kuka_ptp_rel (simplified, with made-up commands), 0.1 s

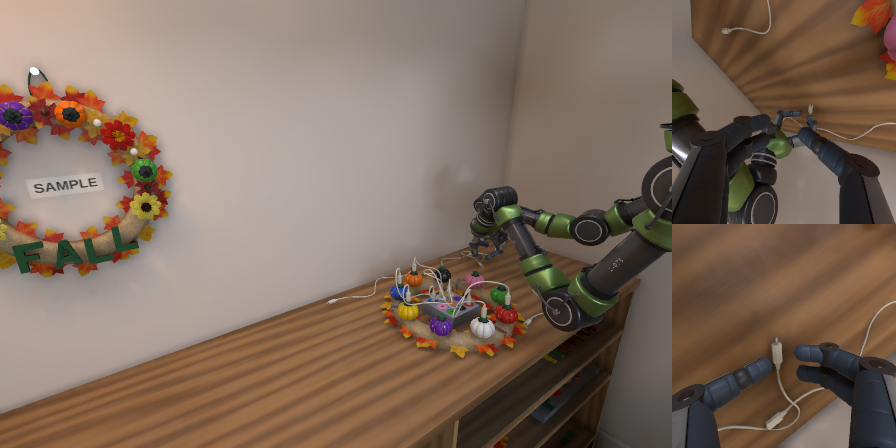R joints -11 46 54 -20 -114 -58, 708 -107 37, 12 25 -96, 44 85 28, 22, tips 0 -21 130, 12 19 131, -12 19 131. L joints -12 21 114 3 -101 -99, 595 10 176, 17 -73 -67, 62 61 -50, 30, tips 0 24 145, 12 -23 147, -12 -23 147. Torso joints 562. Base. Camera -89 1071 630, 81 -50 -31, -53 -85 -3

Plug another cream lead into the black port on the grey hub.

R: GRIP(22.0)
L: GRIP(30.0)
